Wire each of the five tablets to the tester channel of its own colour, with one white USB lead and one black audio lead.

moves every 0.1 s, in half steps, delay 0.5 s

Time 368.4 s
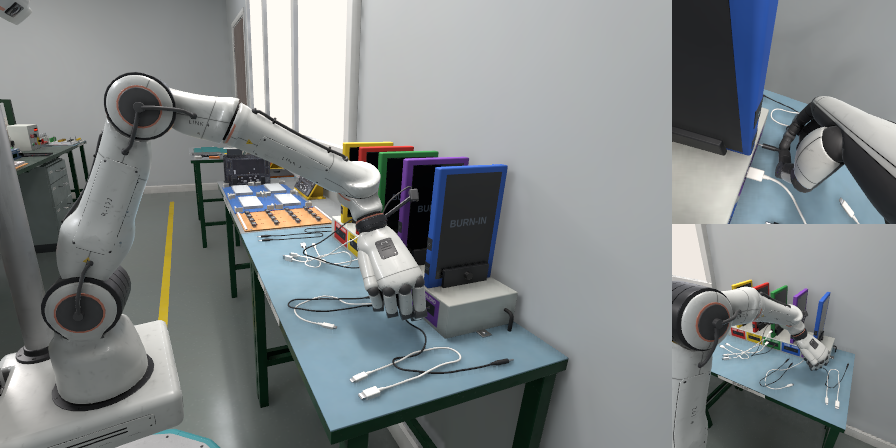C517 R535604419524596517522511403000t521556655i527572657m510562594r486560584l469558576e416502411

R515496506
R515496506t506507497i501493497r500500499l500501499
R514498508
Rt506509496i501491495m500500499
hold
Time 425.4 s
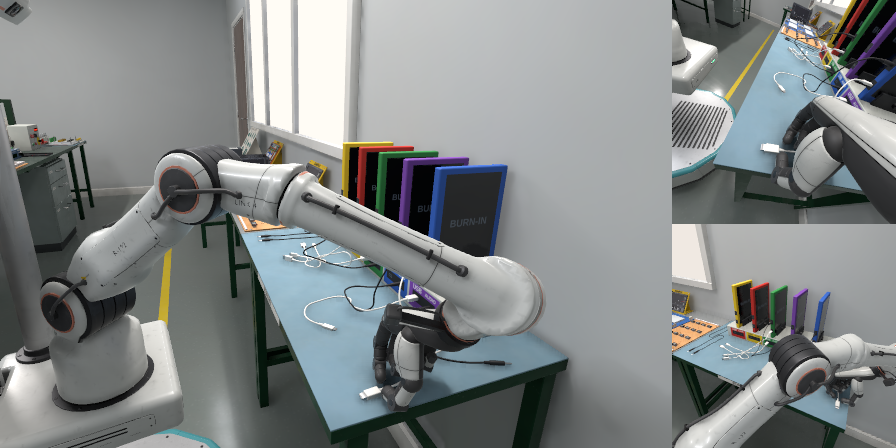C517 R517612374474597497486500599008t525546654i525588656m509561605r486557594l470555585e448527378

R500500500
R500502500
R499504502
R497502500t499506500i500495500
R497500500
hold
Ri500495500
R497502500t500502500
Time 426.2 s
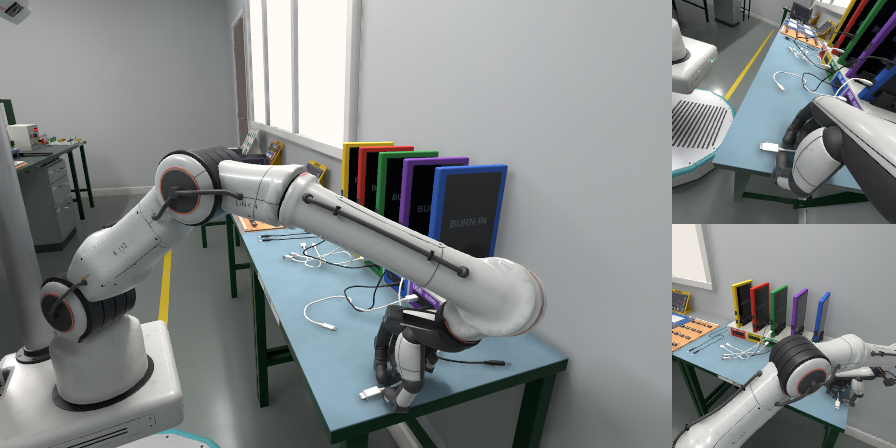C517 R517612374474597497486500599008t525545654i525588656m509562605r486557594l470555585e449527378

Ri500495500
Rt500503500i500495500
hold
Rt500503500i500495500
Rt500503501i500495500
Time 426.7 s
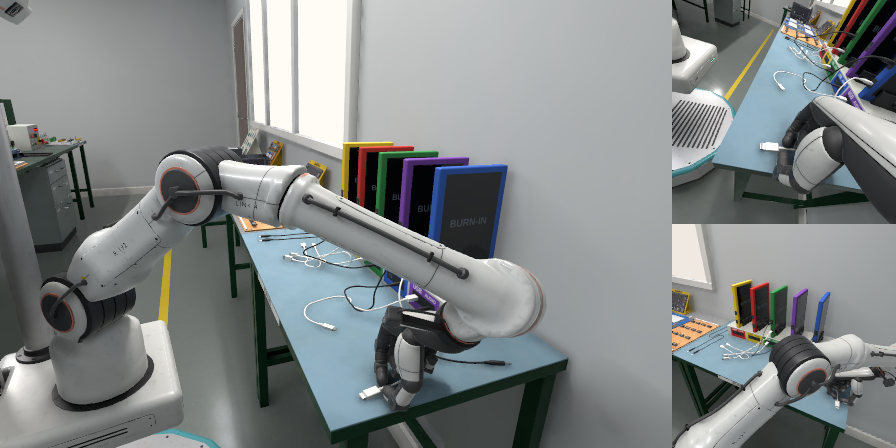C517 R517612374475597497486500599000t524551654i526582656m509561605r486557594l470555585e449527378

Rt500503501i501495500
Rt500501500i500498499
Rt501506497i501494496m500500497r500500497l500500497
Rt501511495i502489494m500499495r500500496l501500496
Rr500500496l501501496
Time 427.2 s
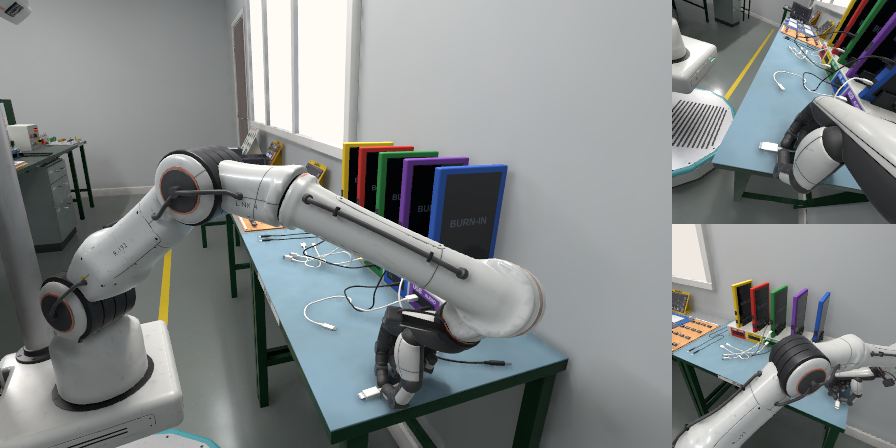C517 R517612374475597497486500599000t524554654i526576657m509561605r486557594l470555585e449527378

Rt501508497i502492496m500500495r500500496l501501496
Rm500500495r500500496
Rt501505498i501495497r500500496l500501497
Rt500504499i500496498m500501498r499501497
R497490500500502500500m500501500r499502499l500501500
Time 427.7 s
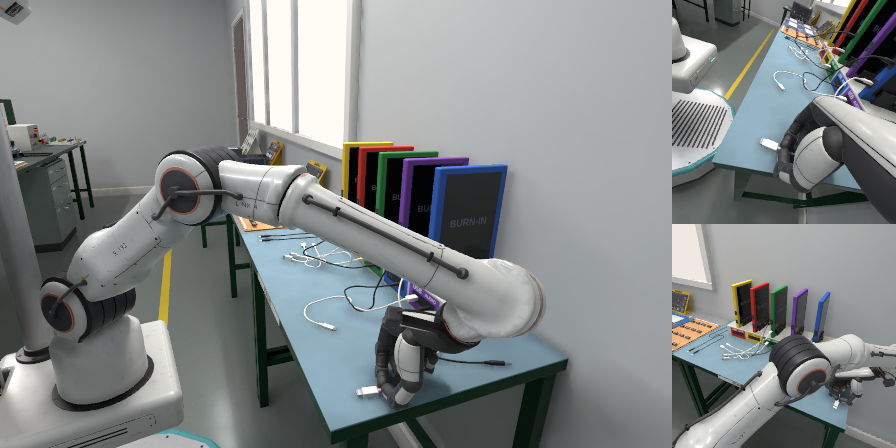C517 R517612374475597497486500599000t524555654i527574657m509561602r486557591l470556582e449527378

R497476500500504500500
R497460500500512500500m500500502r500501502l501499502
R498446499499522502500r500500501l501499501
R498434499500530503500m500501499r500500499l500500499
R498426499502536501500t501505497i501495497m500501497r500501497l500501497
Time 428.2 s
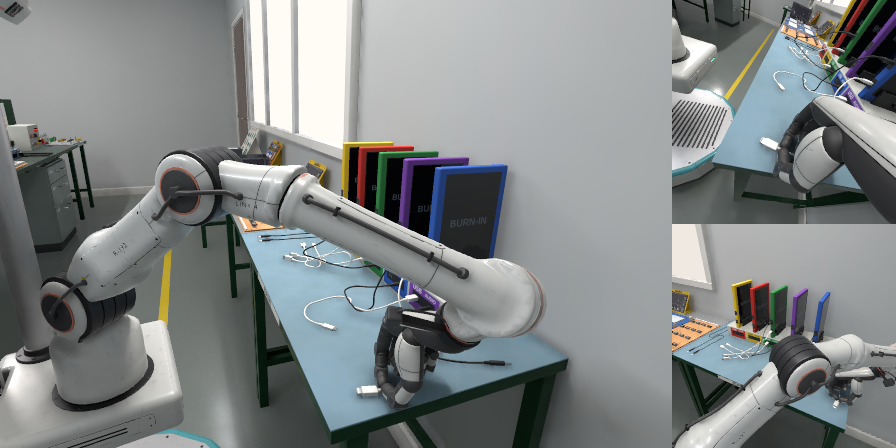C517 R517612374475597497486500599000t524555654i527574657m509562596r486557585l470557577e448527378

R498426499502538501500t501506497i501494497m500501496r500501496
R498426499500536500500l501501498
R497426500500536500500t501507497i501493496r500501498
R497422498500536500500t501508496
R497426500502536501500i502492495
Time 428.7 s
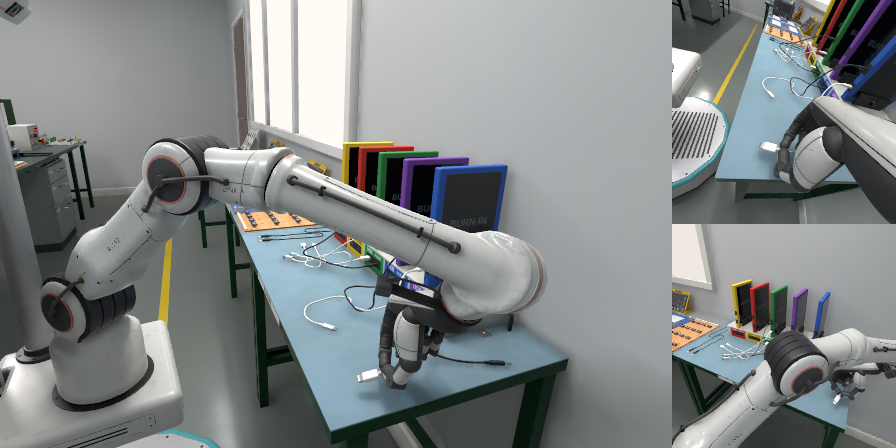C517 R517599374473596501505500600000t524555655i527574657m509562596r486558586l469557578e442520378

R498428503502536501500t501509496i502491495
R496428509500536500500t501510495
R496430519500536500500i501490494m500500499l500500499
R495440535501536498500
R494452550503536500500t502511494i503489493m500501498r499501498
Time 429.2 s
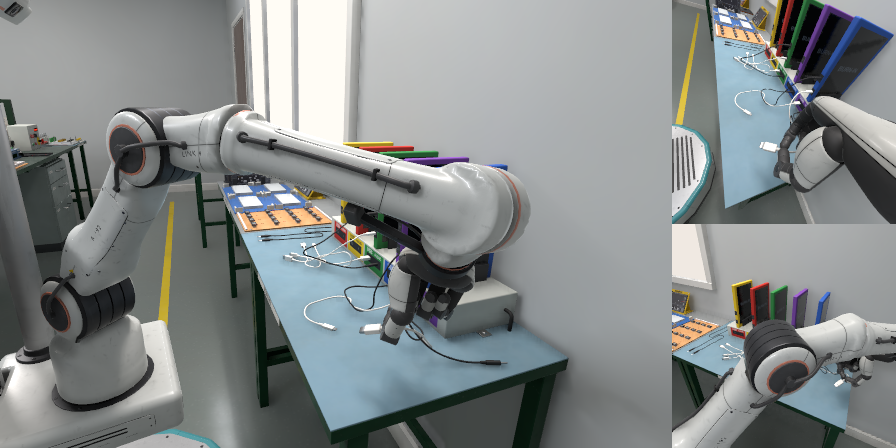C517 R517579374474596511539500592000t524555655i526574657m510563593r486560583l470559575e431512379

R491464562503536500500
R492480567500536500500t502513494i502488493m500501498l500500499
R492490570500536500500
R493494573501536498500m500500498r500501498l500501499
R490498574501536498500
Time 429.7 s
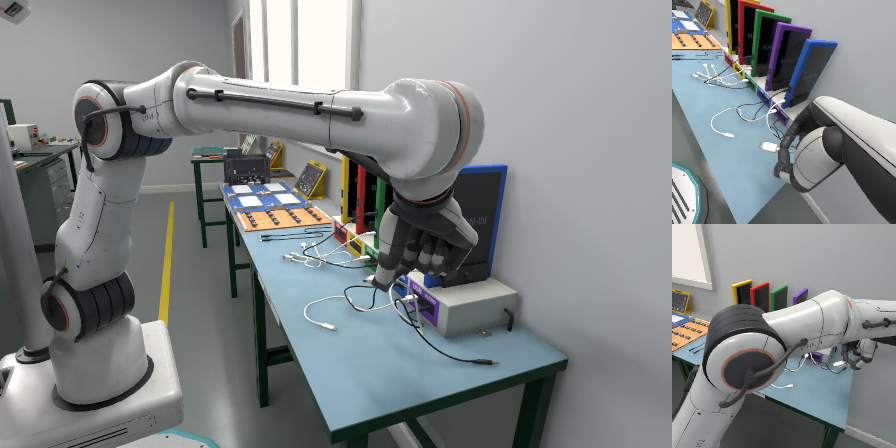C517 R517562380478595520568500573000t524555655i526574657m510563592r486560582l469559574e417503386

R490500574501536498500i502490494
R491500572501536498500
R490498574501536498500
R490498574501536498500t502508496i502492495m500501498r500501498l500500498
R491500575501536498500t501503498i501497497m500501496r500501497l500501497
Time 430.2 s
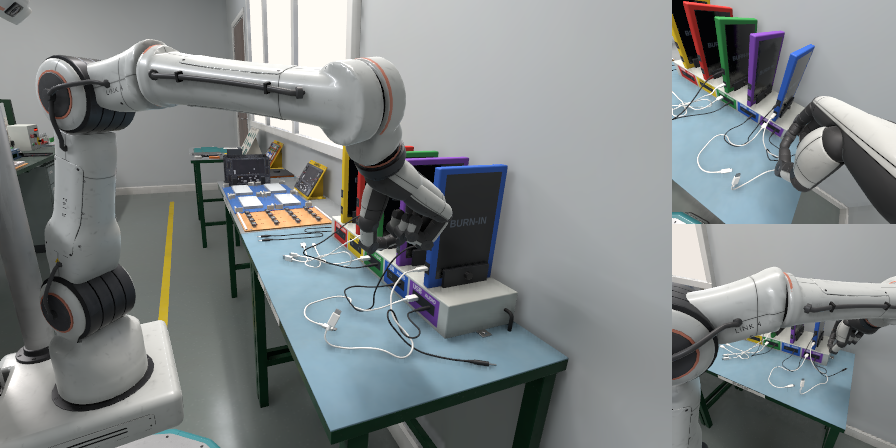C517 R515558399485595528589500546000t523558654i527572656m510564589r486561580l469559573e398497397

R493500573501536498500t501499500i500501500m500501498r500501498l500501498
R491500572501536498500m500499504r500499502l501499502
R492500567501534498500m499498507r500498505l502498505
R492500567503534500500m499498507r500498506l502497505
R493500569502534501500m500499505r500499504l501498504
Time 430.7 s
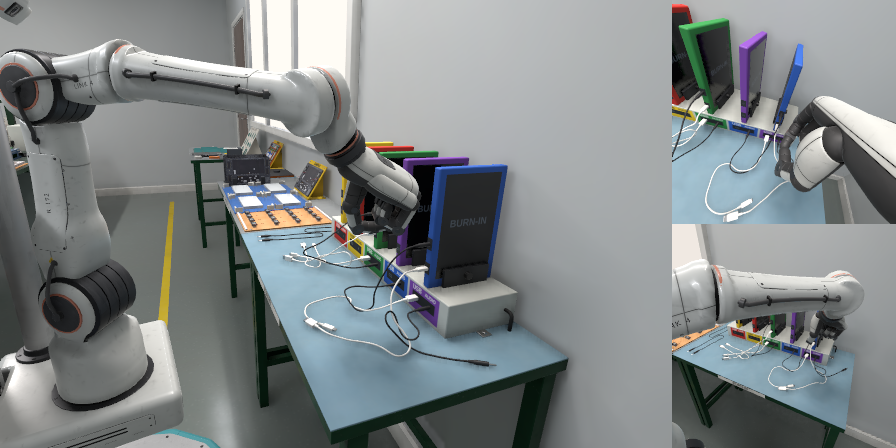C517 R514558419495595532599500514000t523558654i527573656m510565588r486561579l468560571e381496401

R494506567502534501500r500499503
R496514565503534500500m500500502l500500502
R499530560503534500500m500500502l501500501
R501542554503534500500
R504556542503536500500
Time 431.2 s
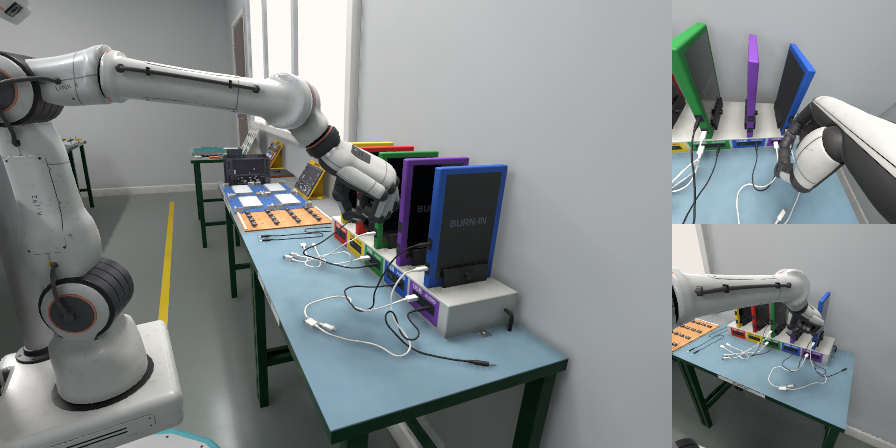C517 R512558438507594533598500481000t524556654i527574657m509563593r486560583l469558575e373497398

R506564529503536500500
R510570517503536500500t501501500
R510570510501536498500
R509570504500536500500i501498499
R509572504502538501500i500498499
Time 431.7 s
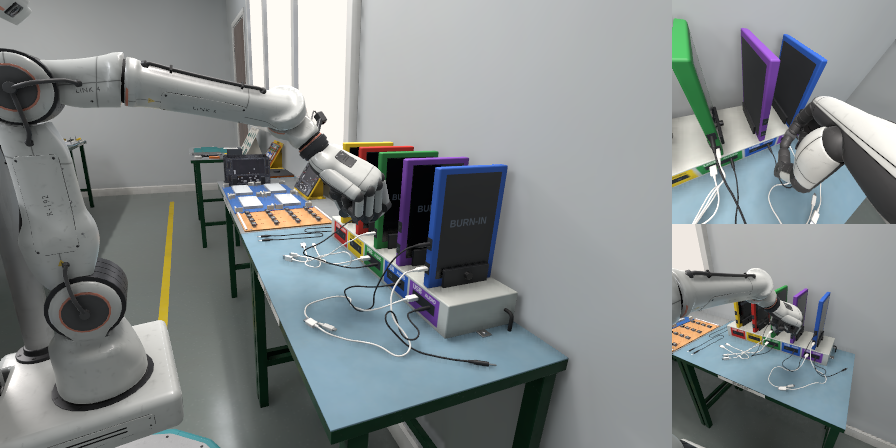C517 R512565454518594530587500450000t524556654i527574657m509562596r486559585l470557577e381496399

R511572505503538500500t500502499i500498499
R511570505501536498500
R509568504500534500500
R508560503500530500500
R505550503500520500500
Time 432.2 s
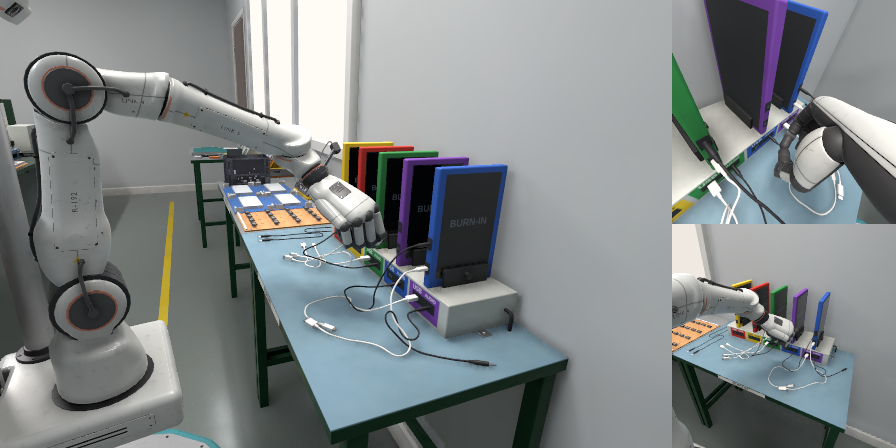C517 R515584458528593523565500424000t524556654i527574657m509562597r486559585l470557577e394496408

R505534503500510500500
R503518500500504500500
Rt501506498i501494497r500500501l500500501
Rt502510495i502489494m500500498r500500499l500500499
Rt502512495i502488493m500500496r499501497l500501497
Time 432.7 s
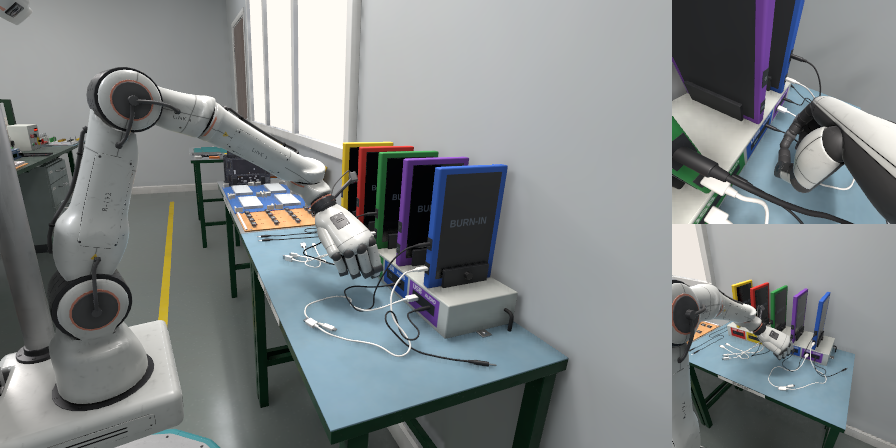C517 R519603459535593514538500407000t524556654i527574657m509562597r486559585l470557577e408501420

Rm500500496r499501496l501501497
Rm500501496r500501496l501501497
R500498497m500501497r500501497l500501498
R501498496m500501497r500501497l500501498
Rl500501499
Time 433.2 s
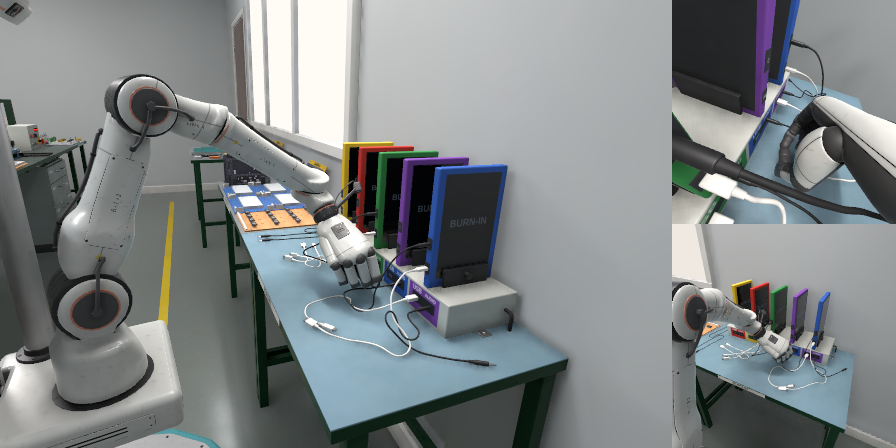C517 R519606459535593513535500406000t524557653i527573656m509562595r486559585l469557577e410502422

Rr500501499
hold
hold
R487486494503494502500t503509496i502491495m500500501r500500501l500500501
R478474487505484506500t501501499i500500498m500500503r500497504l501499502
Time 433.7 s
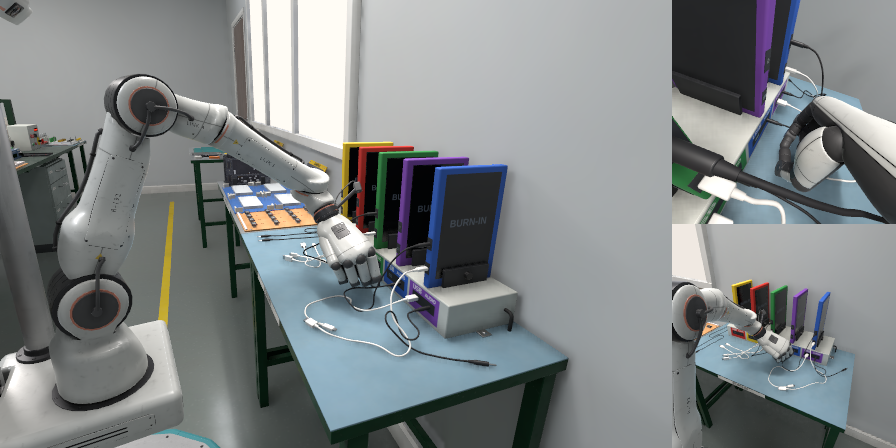C517 R519606459535593513535500406000t523558653i527573656m510564589r486561580l469559572e410502421

R473468479508476510500t501492501i498510500m499498509r500499507l501498506
R476474476507470515500t501489502i498513501m499496512r500498508l501498506
R478476472506468516500t501491501i499511501m500499506
R477478469507468515500m500500503r500500503l500500502
R477482467505468513500m500500503r500500503l500500502
R477484467504468512500m500500503l500500502
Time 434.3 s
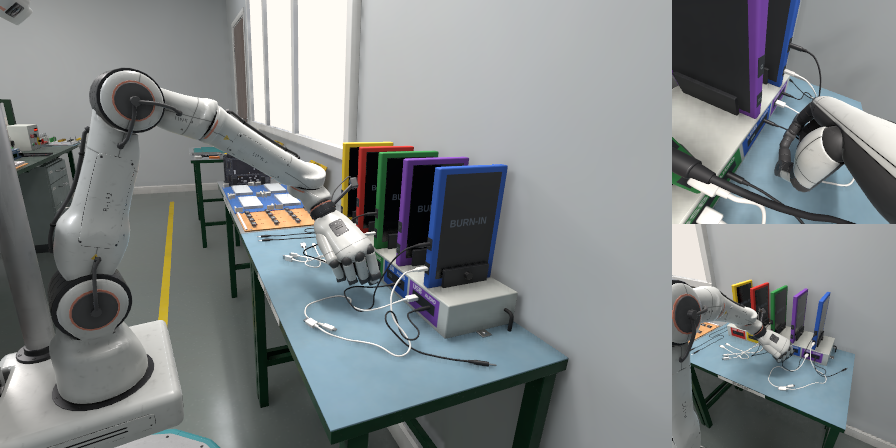C517 R515602457529594519545504411000t524556653i526576656m509563593r486559584l469558575e403499415

R480486466502466514500m500500503r500500503l500500502
R481490465501466513500m500501503r500499502l501500502
R482492463501466508500r500499502
R480492462501464508500l501499501
R479494461501464506500l500499501
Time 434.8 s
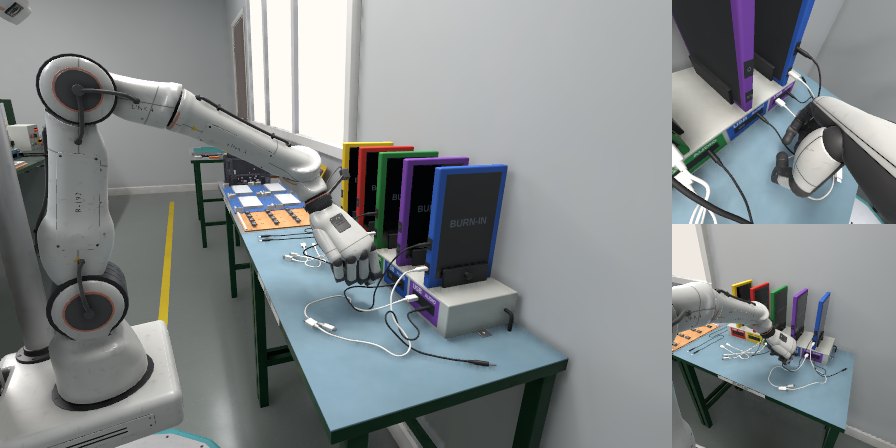C517 R508597449508595530568516428005t525547654i525587657m509561603r486558591l469557581e391496405

R480496462500464503500l500499501
R480500462500464503500l500499501
R482500463502464501500
R482500463504464501500l501500501
R482500463506466499500
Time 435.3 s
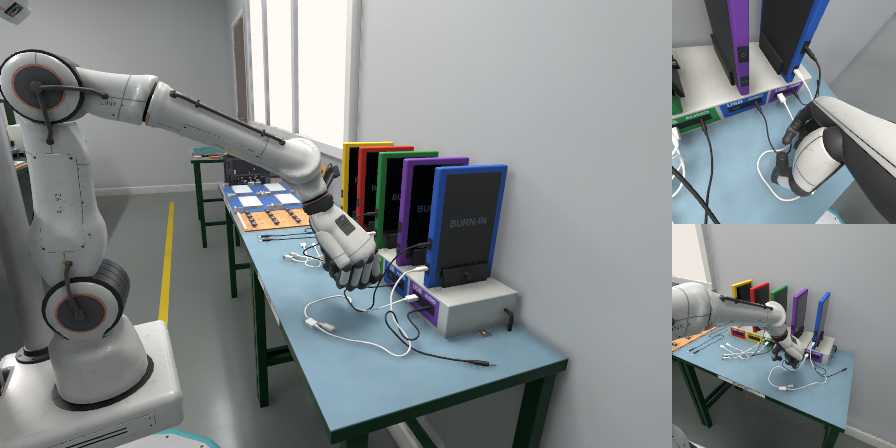C517 R502595440490595531586524455006t525547654i525587657m509561605r486557593l470556583e384496401

R480502462505466496500
R481504465506464495500
R481506465508464496500
R481508465508466499500
R483510466510466497500
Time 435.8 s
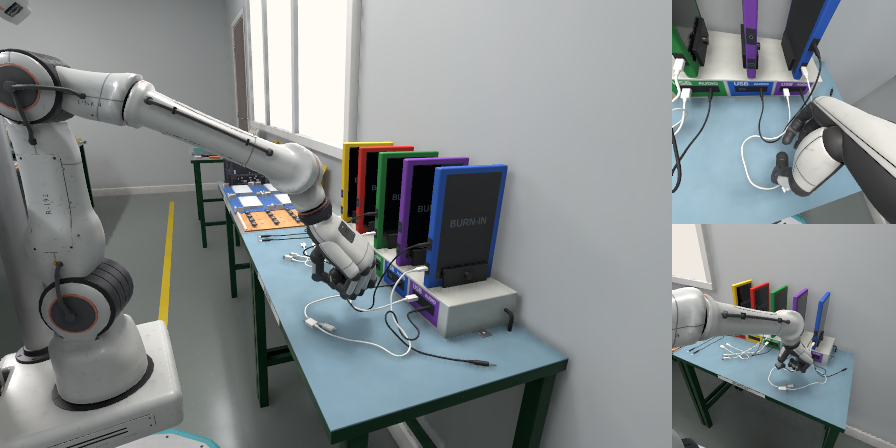C517 R497596430479593529596526486006t525547654i526587657m509561605r486557594l470555585e380496401

R486512468510466497500
R487516476508472499500
R492516487507480500500
R496510492504488501500
hold
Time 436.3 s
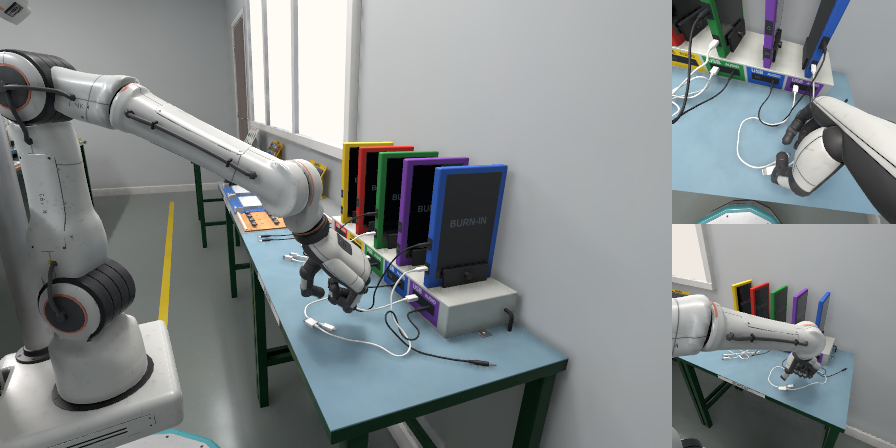C517 R491598420473592528595521524006t525547654i526587657m509561605r486557594l470556585e382496401

R500500500500500500500
hold
R497502500
R489514502
R483526503
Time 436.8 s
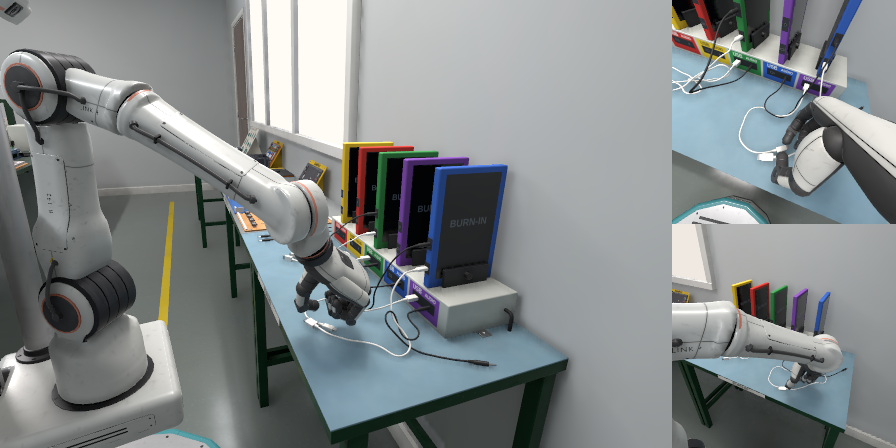C517 R489600417469591528591519537006t525547654i526587657m509561605r486557594l470556585e388496401

R486532502
R494532501
R498526499
R500516500498500499500
R500506500
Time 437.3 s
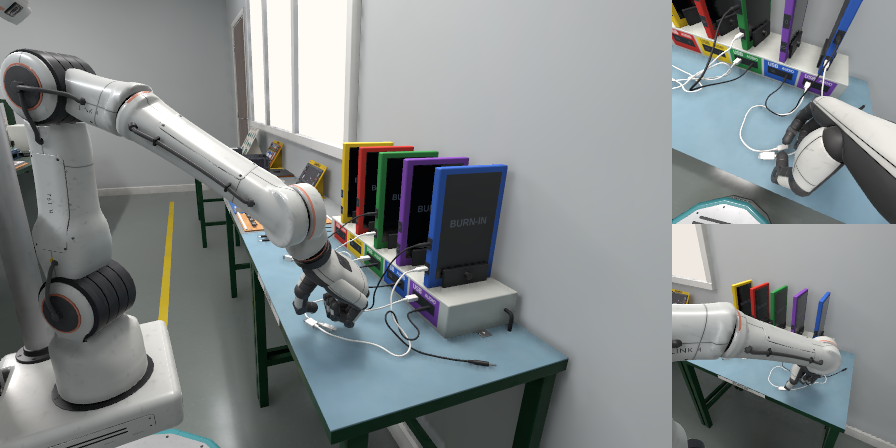C517 R488603417469591528591519537006t525547654i526587657m509561605r486557594l470556585e387496401

hold
hold
hold
R498500499
R498502499
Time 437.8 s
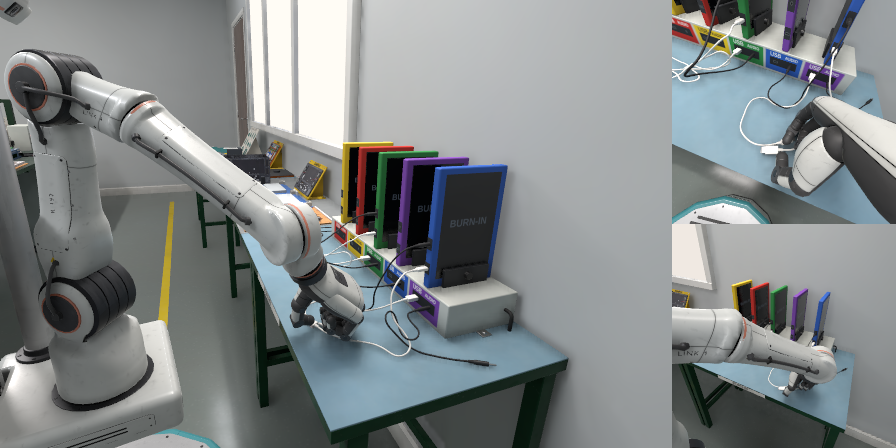C517 R487609417470591528591519536006t525547654i526587657m509561605r486557594l470556585e389496400

R500502500
hold
R502502504
R505502511i499500500
R508500516
R513500519
R514502522
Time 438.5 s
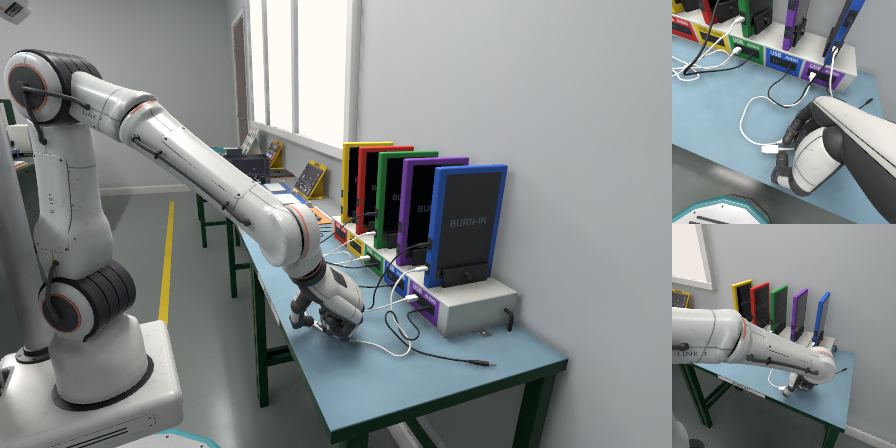C517 R487610417470591528591519536006t525547654i526587657m509561605r486557594l470556585e389496400

R514502522
R512500521
R512498521
R510500517
R508502510
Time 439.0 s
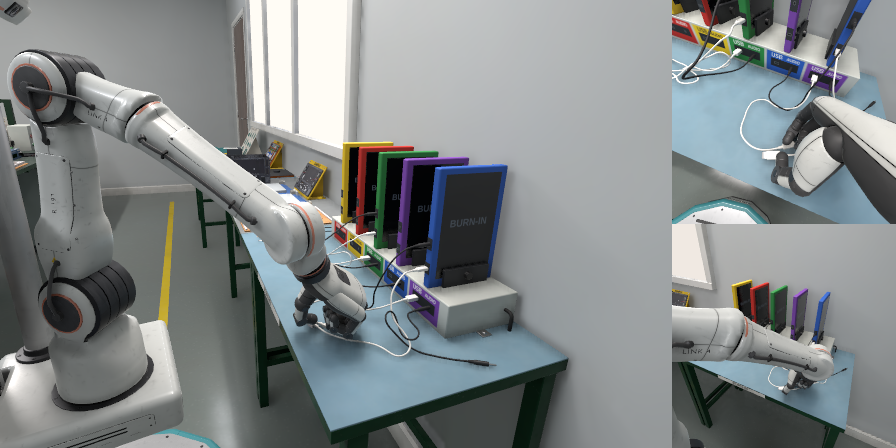C517 R489610421469591528591519536006t525547654i525587656m509562605r486557594l470556585e392496400

R504500505
hold
hold
hold
R500484497499490494500t499502500i500498500
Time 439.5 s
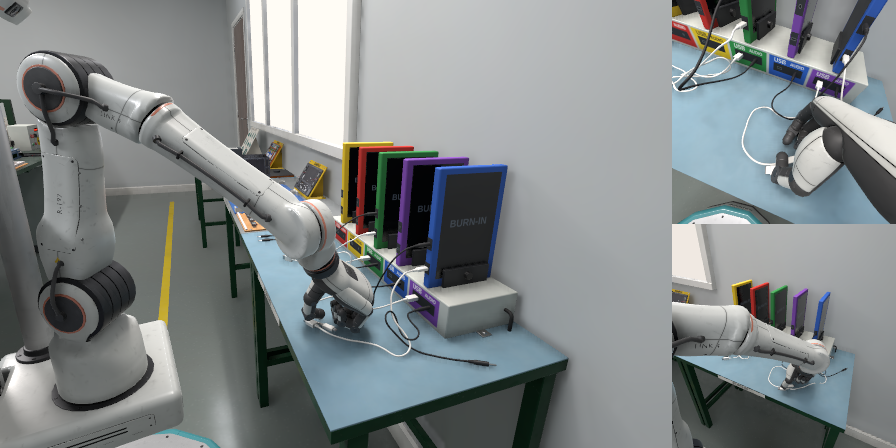C517 R493611426469591528591520537006t525547654i525587657m509562605r486557594l470556585e394496400

R499470492499480487500t500503499i501497499m500500499r500500499l500500499
R499464480499476484500t500501500i500498500m499500500r499500500l500499500
R497466469500472483500t500503499i500497499m500500499r500500499l500500499
R498470462502470484500t500499501i500500501m500500501r500500501l500500501
R499478460502470484500
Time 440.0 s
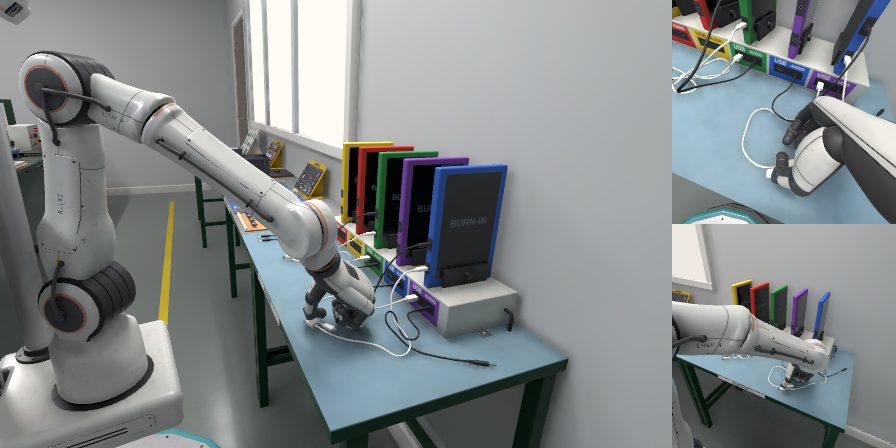C517 R493609426470592527590518539005t525547654i525587657m509562605r486557594l470556585e394496400

R499488467502476487500i500501500
R497496476501482491500
R499500487501490496500
R501502496500496500500
hold
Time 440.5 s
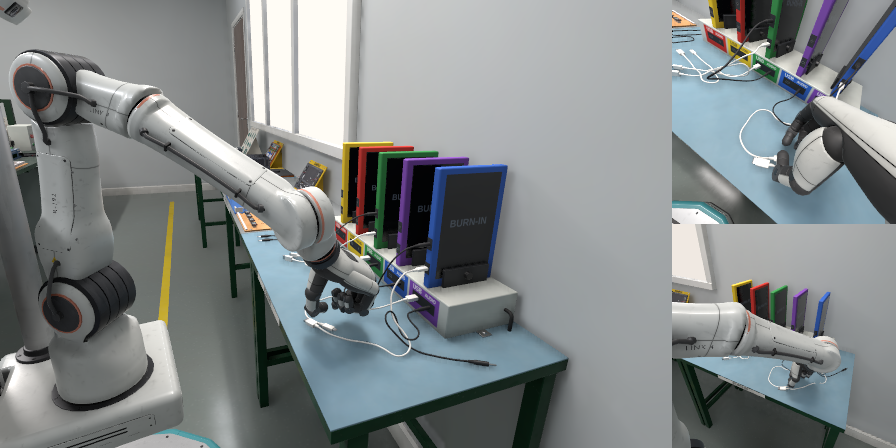C517 R493601417481596520578502563003t524549655i526585657m509561605r486557594l470555585e392496400

hold
hold
hold
hold
R499500502
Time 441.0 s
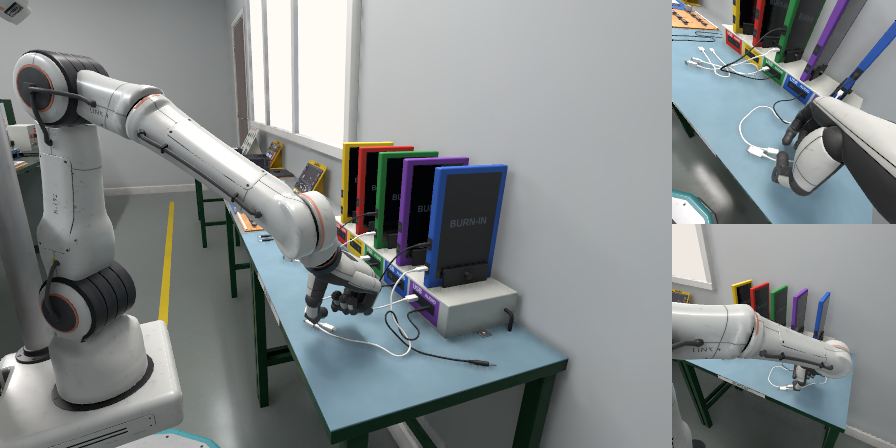C517 R493601415483597519573500568004t524548655i525585656m509561606r486557594l470555585e393496399

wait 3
R514512483500496500500t500499500i500501500
R526526470500490500500
R520540475500488500500
R506544492500492500500t500499500
R500538500500496500500
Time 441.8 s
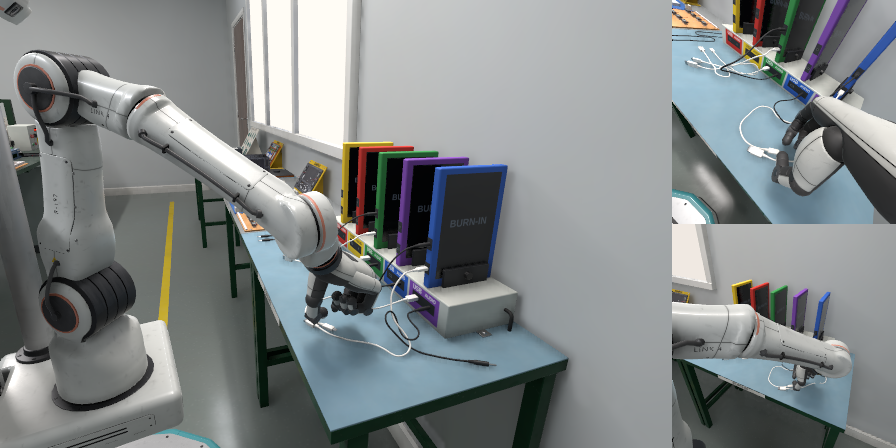C517 R494601415482597519573500568004t524548655i526585656m509561606r486557594l470555585e394496399

R500524500
R498510499
R498502499498500499500
hold
hold
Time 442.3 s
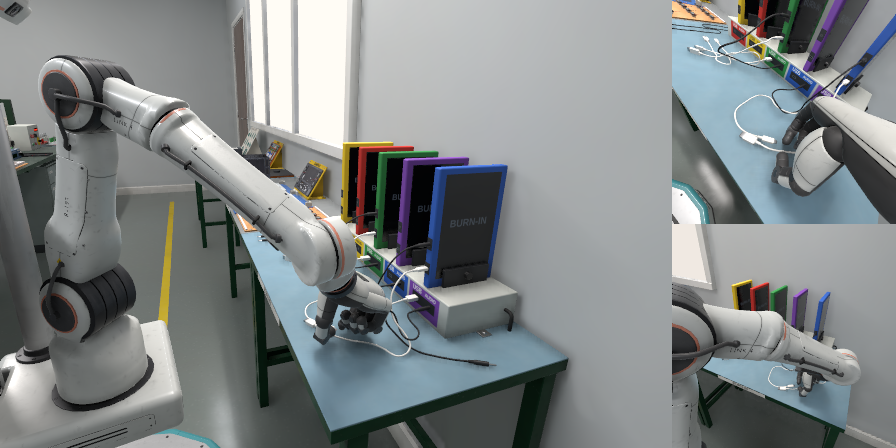C517 R497611411480596518568500574005t524547655i526586656m509561606r486557594l470555585e405498395

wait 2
R497500500
R491502499
R485502497
R477502494
R471502492
R467500491i499501500
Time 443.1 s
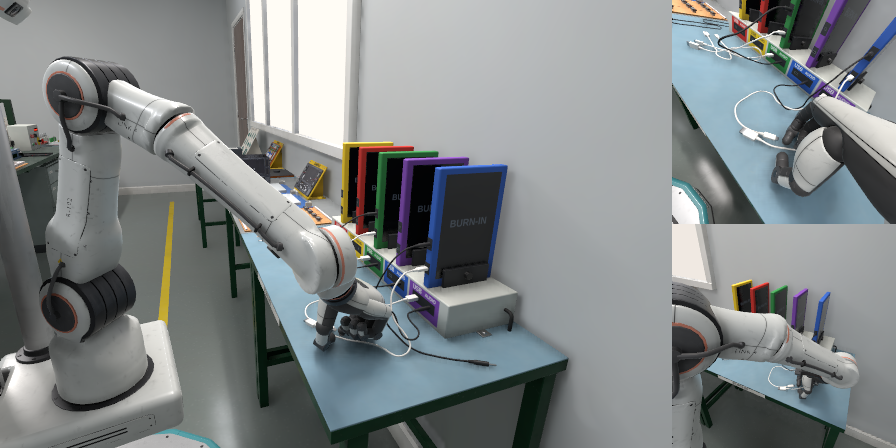C517 R497612410481597518568500574005t524547655i526586656m509561606r486557594l470555585e406498395

R469500493t500498501
R475502494
R482502495t500498501
Ri500499500
R496502499t500497501
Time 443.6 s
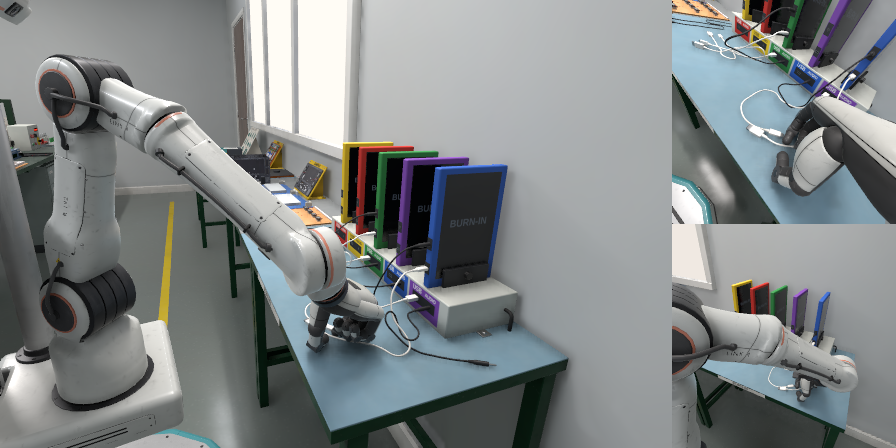C517 R491612409481597518568500574005t524548654i525586656m509561606r486557594l470555585e401497396

hold
hold
hold
R495502504500510500500t500498502
R490502508500526500500i500499501
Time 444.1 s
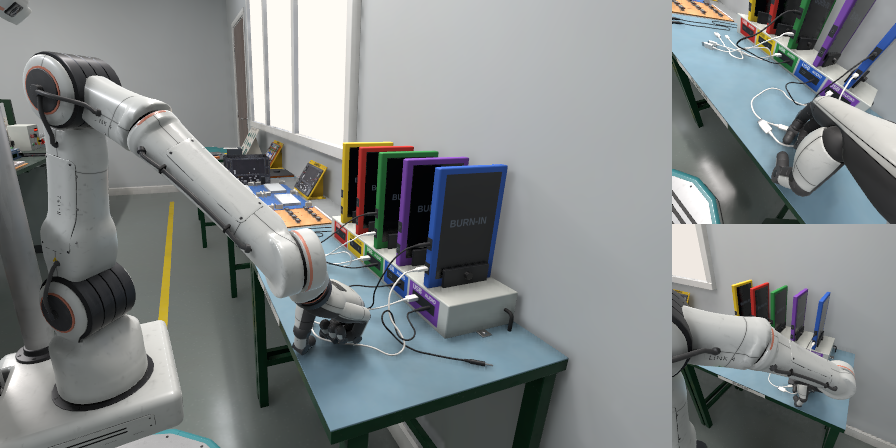C517 R487612408481597518568500574005t524548654i525587656m509561606r486557594l470555585e398497397

R485500514500534500500t500498502
R482502519500536500500
R479502522500536500500
R481502521500534500500t501498501
R482502519500536500500
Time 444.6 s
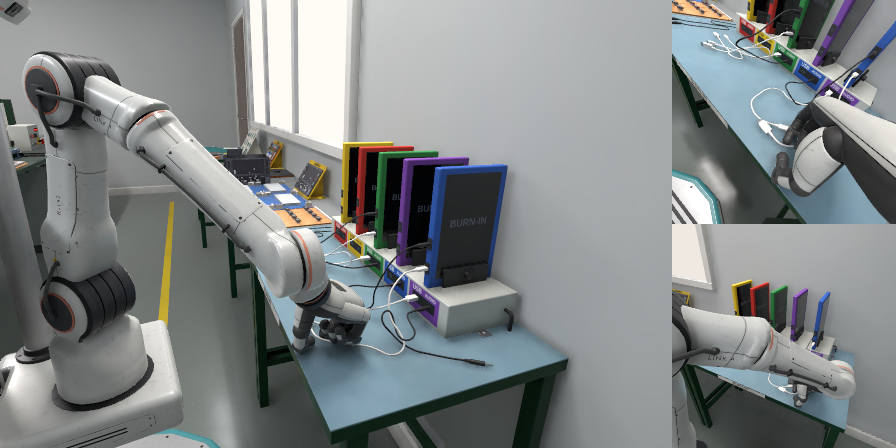C517 R487612408482597519572500570006t524547654i525587656m509561606r486557594l470555585e394496398

R484502516500536500500i500501499
R489500512498524499500
R495500507498510499500t501499501
hold
hold
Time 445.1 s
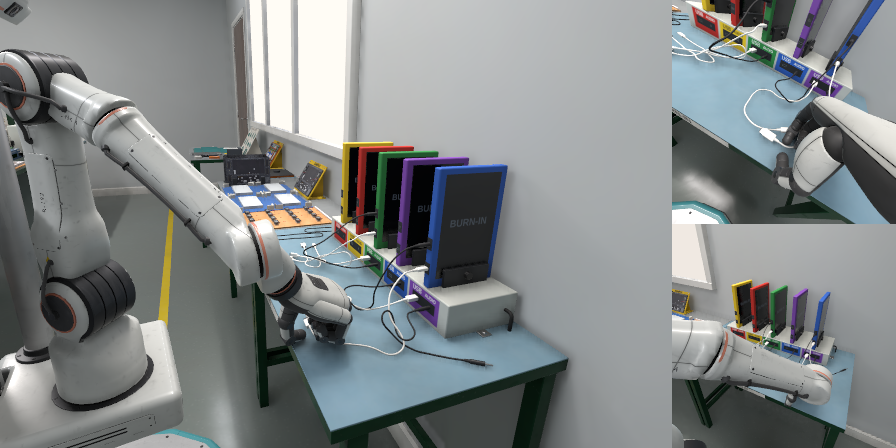C517 R483612413489596524591500542006t524546655i525586657m509561606r486557594l470555585e377496403

hold
R499502504t500500501
R497502508t500503500i500498500
R498502510t500505500i500496501
R496502512t500505500i500496501
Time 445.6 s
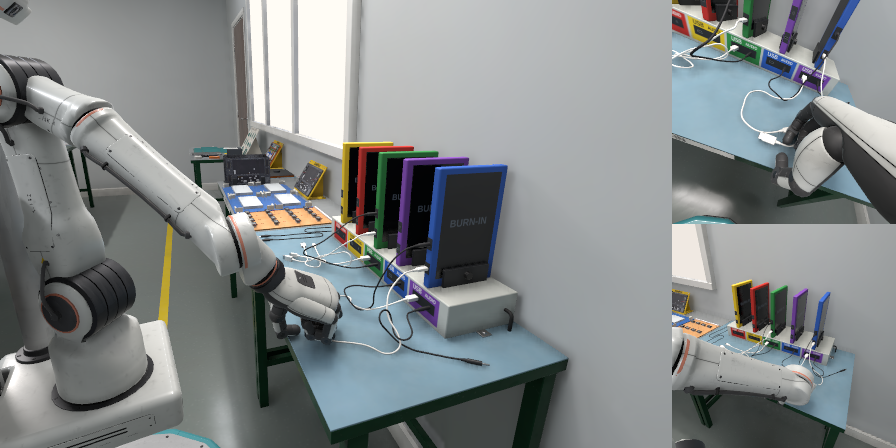C517 R481612415492597525596500528007t525546655i525587656m509561606r486557594l470555585e371497404

R498502510i501495500
R500504510t500503500i501495500
R503504507t500503500i501495500
R503502502t500504499i500495500
R502504501t500504499i500495500
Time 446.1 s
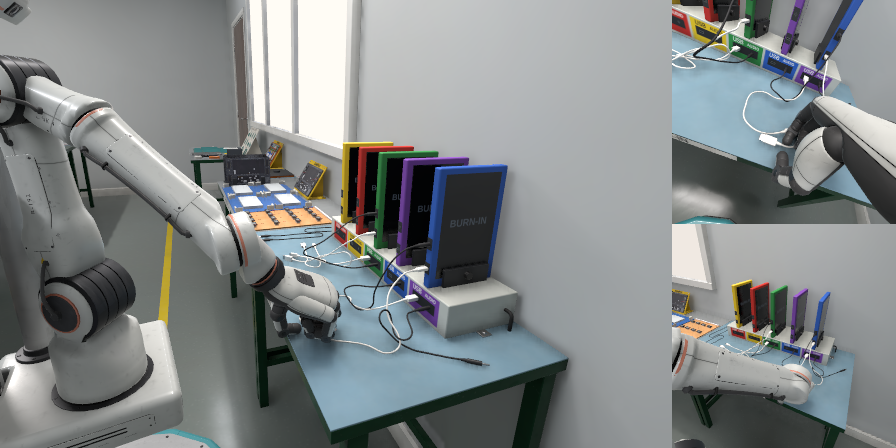C517 R481612416493597525596500528001t525550655i525584657m509561606r486557594l470555585e370497404

R502504501t500504500i500495500
Rt500503500i501495500
Rt500504500i501495499
Rt500500499i500499499
Rt501505497i501495497m500501498r500500498l501500498
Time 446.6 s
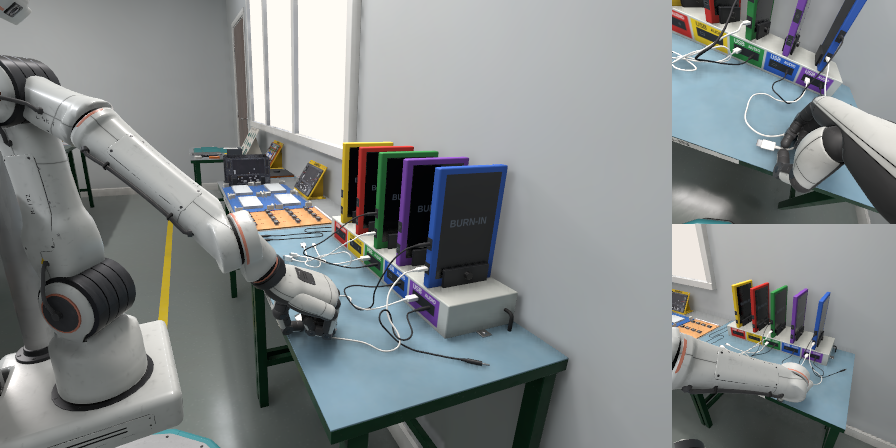C517 R482612418493597525596500529000t524555654i526577657m509561605r486557594l470555585e370497404

Rt501510495i502490494m500500496r500500496l501500496
Rt501514494i502487493m500499495r500500496
Rm500500495r500500496l501501496
Rm500500495r500500496l501501496
Rt502513493i503488492m500500496r500500496
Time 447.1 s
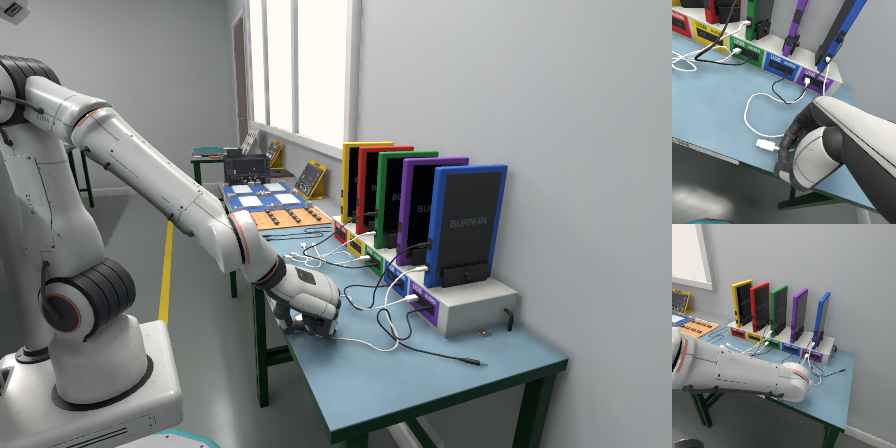C517 R482612418493597525596500529000t525556655i527574657m509562604r486557593l470555584e370497404

Rm500500496r500501496l500501497
R500500500500500500500t501511494i502489493m500500498r500501498
Rt498504497i498496496m500500503r500500503l501500502
R499498502501500498500t497495499i496505498m500500509r499499503l501499506
R498498503502496494500t498493500i497510500m499501509r499501506l500499505
